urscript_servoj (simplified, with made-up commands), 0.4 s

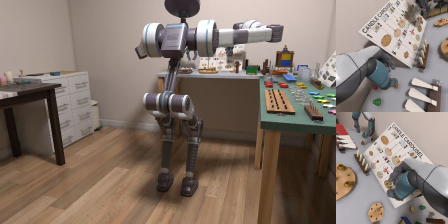R joints 132 60 -85 100 87 -63 12, 813 -269 966, 0 0 -100, 86 50 0, 25, tips 21 35 153, 34 81 154, 9 81 154. L joints 112 37 -60 84 79 -71 -4, 895 117 921, 1 -2 -100, -69 72 -3, 32, tips 21 -32 153, 34 -84 155, 9 -84 155. Torso joints 276. Base. Camera -1533 -490 1032, 91 33 -26, 33 -94 -2
right: servoj([2.3114, 1.0392, -1.4909, 1.7500, 1.5239, -1.0917, 0.2148])
right: rq_move(201)
right: set_thumb([0.021, 0.035, 0.153])
right: set_index([0.034, 0.081, 0.154])
right: set_middle([0.009, 0.081, 0.154])
left: servoj([1.9595, 0.6488, -1.0549, 1.4747, 1.3807, -1.2382, -0.0661])
left: rq_move(186)
left: set_thumb([0.021, -0.032, 0.153])
left: set_index([0.034, -0.084, 0.155])
left: set_middle([0.009, -0.084, 0.155])
set_torso([0.276])
set_base([0.000, 0.000, 0.0000])

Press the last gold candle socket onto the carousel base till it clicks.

right: servoj([2.3099, 1.0395, -1.4917, 1.7497, 1.5240, -1.0905, 0.2142])
right: rq_move(200)
right: set_thumb([0.021, 0.035, 0.154])
right: set_index([0.034, 0.080, 0.154])
right: set_middle([0.009, 0.082, 0.154])
left: servoj([1.9098, 0.6607, -1.0740, 1.4019, 1.3232, -1.1401, -0.0513])
left: rq_move(187)
left: set_thumb([0.022, -0.032, 0.153])
set_torso([0.277])
set_base([0.000, 0.000, -0.0001])
